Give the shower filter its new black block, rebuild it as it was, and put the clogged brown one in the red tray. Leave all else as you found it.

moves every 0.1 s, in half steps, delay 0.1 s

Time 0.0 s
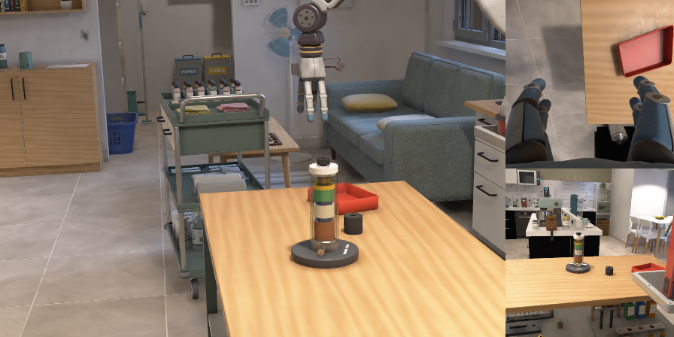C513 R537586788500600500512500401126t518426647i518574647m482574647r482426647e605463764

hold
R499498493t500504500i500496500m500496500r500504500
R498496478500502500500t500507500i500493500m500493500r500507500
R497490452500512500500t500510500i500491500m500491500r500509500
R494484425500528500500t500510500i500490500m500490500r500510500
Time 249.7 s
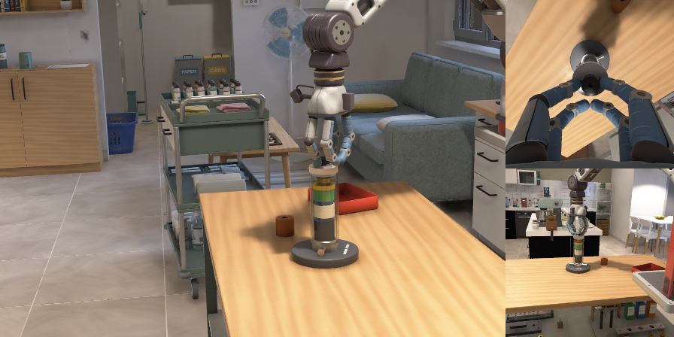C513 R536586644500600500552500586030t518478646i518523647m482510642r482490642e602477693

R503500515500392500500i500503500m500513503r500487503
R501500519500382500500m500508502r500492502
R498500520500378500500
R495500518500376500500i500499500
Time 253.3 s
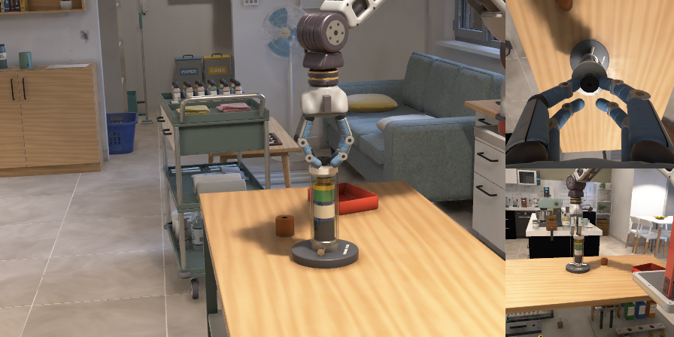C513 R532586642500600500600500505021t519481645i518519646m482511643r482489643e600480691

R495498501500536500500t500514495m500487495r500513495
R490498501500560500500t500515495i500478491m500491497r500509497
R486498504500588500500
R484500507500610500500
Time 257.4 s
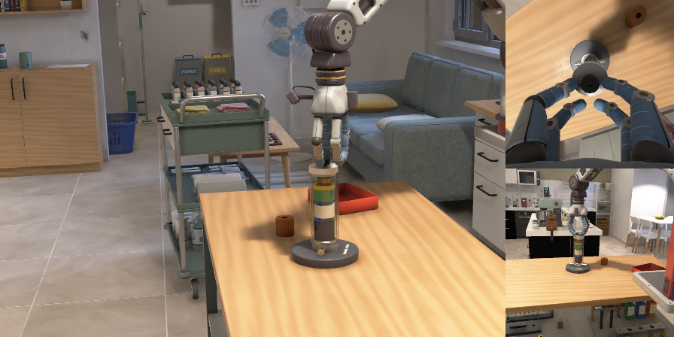C513 R536586646500600500511500599039t518473646i518528647m482519645r482481645e603475694

R496500519500374500500
R491500516500374500500m500503501r500497501
R488500514500374500500
R486500513500374500500
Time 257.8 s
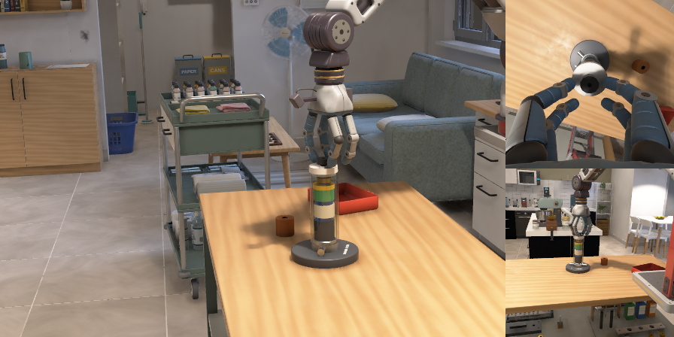C513 R535586649500600500431500572040t518472646i518528647m482526646r482474646e602475696

R483500509500374500500m500501500
R482500503500376500500
R480500498500376500500
R481500496500374500500
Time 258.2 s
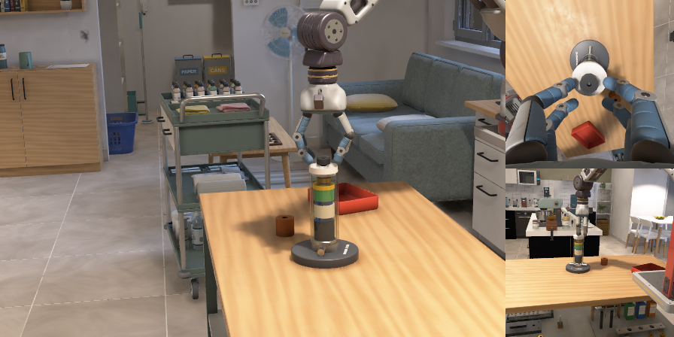C513 R532586651500600500400500495040t518472646i518528647m482527647r482473647e600477696

R483500493500374500500
R485500489500374500500
R487500486500376500500
R491500483500376500500
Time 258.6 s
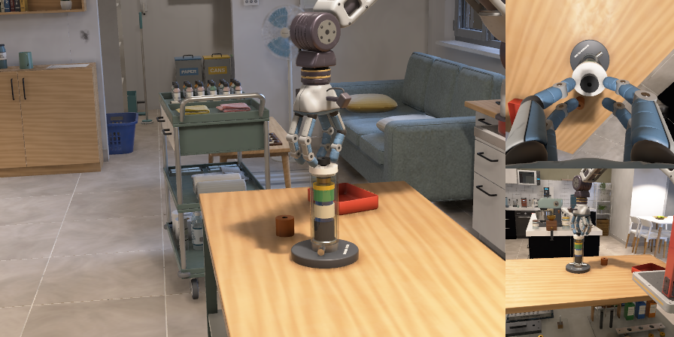C513 R529586649500600500440500420040t518472646i518528647m482528647r482473647e598479695

R495500481500374500500
R500500479500374500500
R504500481500374500500
R508500482500374500500
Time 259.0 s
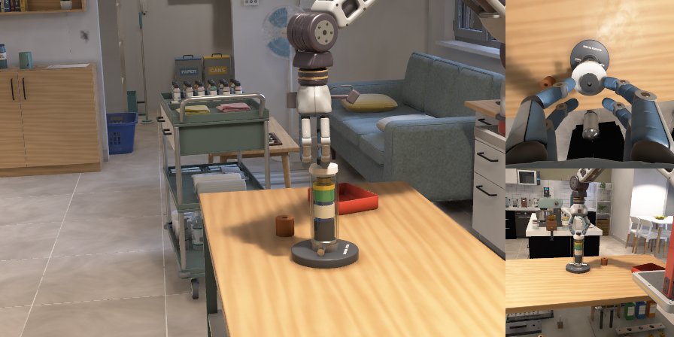C513 R528586646500600500522500402040t518472646i518528647m482528647r482473647e598481693

R509500484500376500500
R512500486500376500500
R515500490500376500500
R519500495500374500500
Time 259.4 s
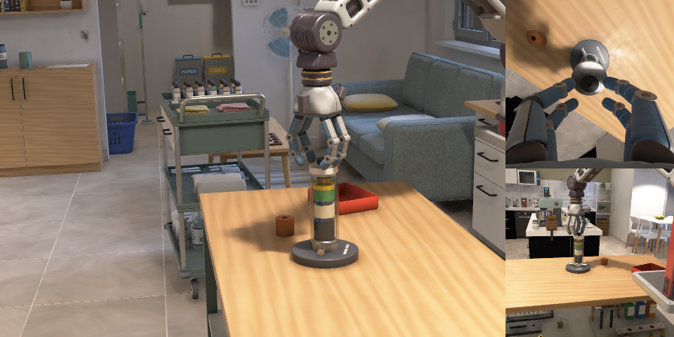C513 R530586643500600500588500453040t518472646i518528647m482528647r482473647e599481691

R518500497500382500500
R512498500500422500500
R504500500
R500500500500494500500
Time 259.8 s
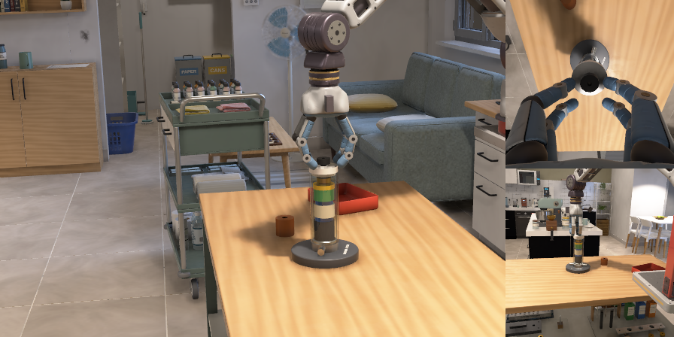C513 R533586642500600500598500518040t518472646i518528647m482528647r482473647e601479691

hold
hold
R499500502500502500500t500503500i500497500m500497500r500504500
R499500502500504500500t500506500i500493500m500493500r500507500
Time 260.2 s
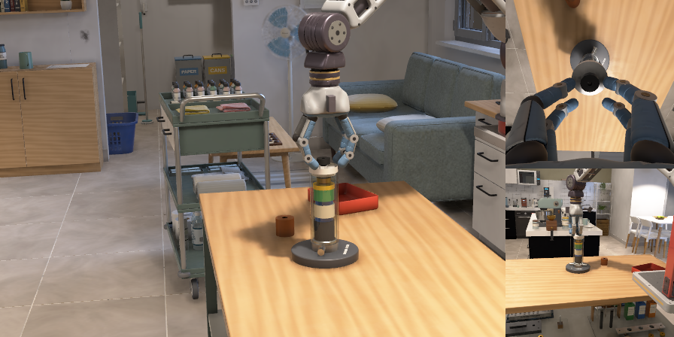C513 R533586642500600500598500518038t518473646i518527647m482527647r482474647e601479691

Rt500509500i500490500m500490500r500510500
R498500499500504500500t500510500i500490500m500490500r500505500
Rt500504500i500495500m500495500r500505500
R498500499500504500500t500500499i500497499m500499500r500502500
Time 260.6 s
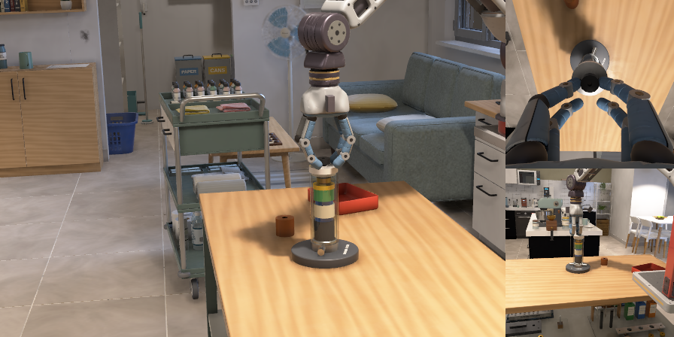C513 R533586642500600500599500516023t518481647i518521647m482517647r482482647e600480691

R500500500500508500500t500507497i500485494m500489495r500513495
R497500501500516500500t500516494i500474489m500478490r500523490
R493500501500536500500t500521491i500468484m500473486r500527485
R490500501500558500500m500482490r500518490
